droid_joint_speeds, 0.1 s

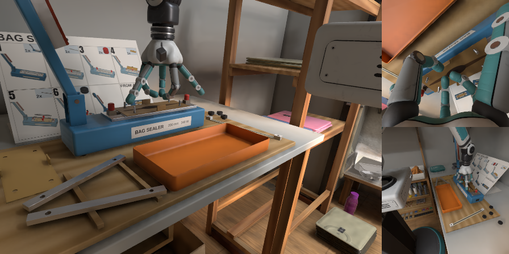R joints -17 36 104 0 39 14, 564 157 122, 0 0 -100, 100 4 0, 19, tips 0 -18 132, 113 -37 129, 10 14 132, -11 14 133, -113 -37 129. Torso joints 785. Base. Camera 34 494 264, 72 -61 -33, -63 -78 6

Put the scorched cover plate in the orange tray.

[-0.01, 0.21, -0.06, 0.00, -0.15, 0.01, 0.88, 0.000, 0.000, 0.000, 0.000, 0.000, 0.000, 0.000, 0.000, 0.000, 0.000, 0.000, 0.000, 0.000, 0.000, 0.000, 0.000, 0.000, 0.000, 0.00]
